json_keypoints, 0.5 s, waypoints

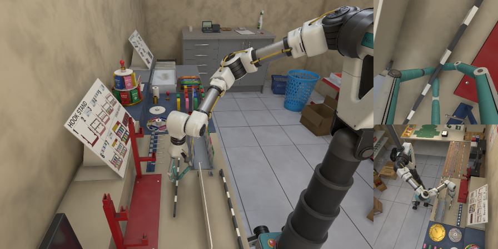R 573 -156 30, 4 0 -100, 99 -10 4, 18, tips 0 -8 199, 19 8 200, -16 9 199. Base. Camera 570 526 760, -5 -83 -55, -100 6 0
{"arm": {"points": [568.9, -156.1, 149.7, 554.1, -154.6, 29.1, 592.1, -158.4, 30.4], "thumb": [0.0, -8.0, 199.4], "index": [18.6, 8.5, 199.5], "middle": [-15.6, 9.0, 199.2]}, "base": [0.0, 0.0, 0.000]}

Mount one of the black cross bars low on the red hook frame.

{"arm": {"points": [648.1, -51.7, 288.4, 631.7, -50.6, 169.0, 655.1, -51.4, 168.1], "thumb": [0.0, -1.8, 196.4], "index": [18.2, 3.4, 198.7], "middle": [-14.6, 3.1, 198.0]}}
